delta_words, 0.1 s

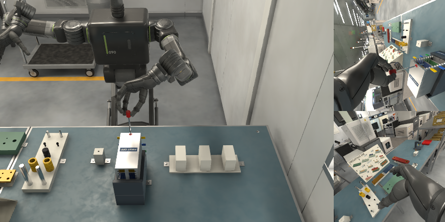R -628 624 1108, 37 62 -69, -89 2 -46, 96, tips 15 -12 123, 21 106 124, 4 106 125, -13 107 122, -28 104 102. L -133 674 813, -26 62 -73, 94 1 -33, 14, tips 23 -38 123, 21 -63 128, 4 -70 125, -13 -71 122, -28 -72 109. Base. Camera 966, 0 64 77, 100 1 0

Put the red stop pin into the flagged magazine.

R right 0 L down 33 tipaway 0 close 14t500492497i500509498m500500500l500500500 B500500500
